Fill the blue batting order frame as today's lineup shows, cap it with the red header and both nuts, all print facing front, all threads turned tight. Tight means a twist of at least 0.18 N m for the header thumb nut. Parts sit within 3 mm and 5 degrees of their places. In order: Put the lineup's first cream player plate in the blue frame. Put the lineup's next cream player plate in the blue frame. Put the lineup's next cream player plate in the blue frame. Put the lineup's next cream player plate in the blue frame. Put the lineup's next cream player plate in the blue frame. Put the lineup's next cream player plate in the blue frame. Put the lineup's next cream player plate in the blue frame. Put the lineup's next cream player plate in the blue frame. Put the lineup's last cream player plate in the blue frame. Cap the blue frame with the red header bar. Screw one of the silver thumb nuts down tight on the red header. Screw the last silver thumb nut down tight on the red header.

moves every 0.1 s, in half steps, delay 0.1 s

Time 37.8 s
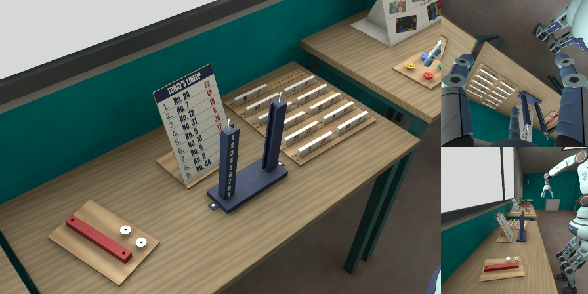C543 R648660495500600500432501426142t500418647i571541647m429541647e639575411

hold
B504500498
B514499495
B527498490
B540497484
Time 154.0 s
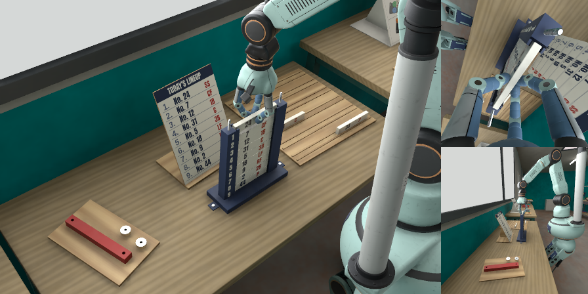C543 R525695487500600500436500577008t500483646i508506644m492506644e584577452

Rt500504498i500498499m500498499
Rt500499500i501501500m499501500
Rt500497500i503502500m497502500
Rt500495500i505502501m495502501
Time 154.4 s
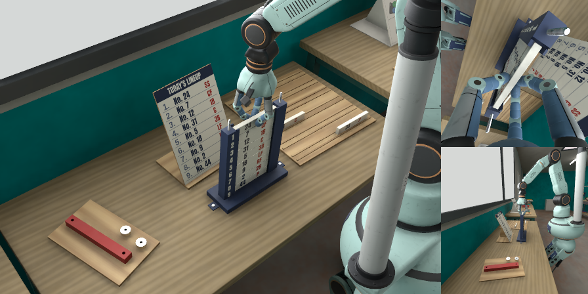C543 R525696487500600500436500577010t500482647i508507644m492507644e582578452

Rt500492500i512505502m489504502
Rt500494500i511504502m490504502
Rt500498500i508503502m492503502
hold
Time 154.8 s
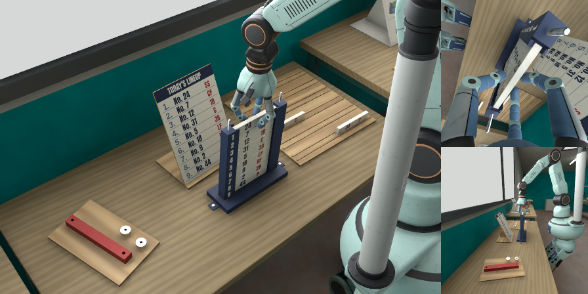C543 R525696487500600500436500577029t500475647i518511645m482511646e582578452

Ri502501501m498501501
hold
hold
R500488500
R500470500m499500500
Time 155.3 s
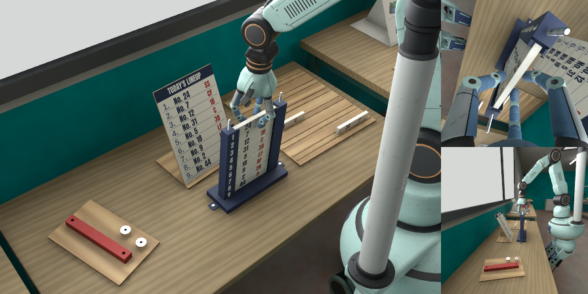C543 R525696487500600500436500577032t500476647i521512647m480512647e582578452

R499444496
R492426494500498500500
R476430480500490500500
R456450462500480500500
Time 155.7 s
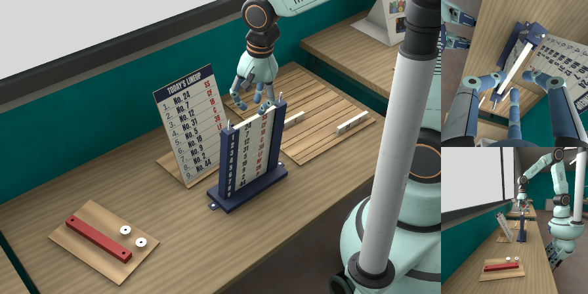C543 R524683486500600500435500576032t500476647i521512647m479512647e588576449

R437474445500466500500
R424494434500454500500
R418508433500450500500
R416520436498448501500
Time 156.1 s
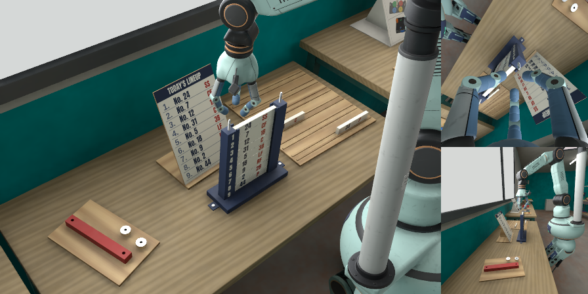C543 R510678473500600501416500555033t500476647i521512647m479512647e585576447

R418532442498450501500
R415542447499448502500t500494500i505503500m495503500
R419552454499450502500t500489500i510505500m491505500
R421560459499450502500t500490500i509505500
